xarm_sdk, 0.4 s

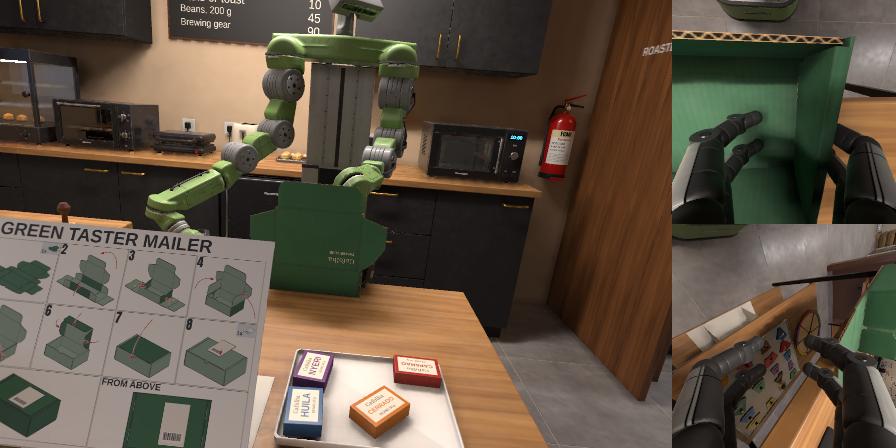R 492 -306 742, 24 70 -67, 22 63 74, 44, tips 18 -30 147, 18 30 146, -18 30 147, -18 -30 147. L 570 96 800, 1 7 -100, 2 100 7, 49, tips 19 33 147, 18 -32 147, -18 -32 147, -18 33 147. Base. Camera 1579 86 1243, -96 -4 -28, -6 100 8
right.set_servo_cartesian([492.3, -306.3, 742.5, 132.0, -0.1, 161.3])
right.set_gripper_position(294)
right.move_thumb(18.4, -29.6, 146.9)
right.move_index(18.4, 30.0, 146.4)
right.move_middle(-18.4, 30.0, 146.8)
right.move_ring(-18.4, -29.8, 146.7)
left.set_servo_cartesian([569.8, 95.6, 800.1, 175.8, 0.3, 179.0])
left.set_gripper_position(329)
left.move_thumb(18.9, 32.7, 146.5)
left.move_index(18.4, -32.1, 146.6)
left.move_middle(-18.4, -32.2, 146.7)
left.move_ring(-18.4, 33.0, 146.6)
base.move(0.0, 0.0, 0.0)

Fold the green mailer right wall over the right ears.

right.set_servo_cartesian([495.9, -274.1, 724.4, 132.0, -0.2, 161.3])
right.set_gripper_position(293)
right.move_thumb(18.4, -29.5, 146.8)
right.move_index(18.4, 30.4, 146.3)
right.move_ring(-18.4, -29.9, 146.7)
left.set_servo_cartesian([568.0, 95.0, 790.6, 175.0, 0.2, 179.2])
left.set_gripper_position(370)
left.move_thumb(19.0, 30.9, 146.3)
left.move_index(18.4, -40.1, 148.6)
left.move_middle(-18.4, -39.0, 148.2)
left.move_ring(-18.4, 30.2, 145.8)
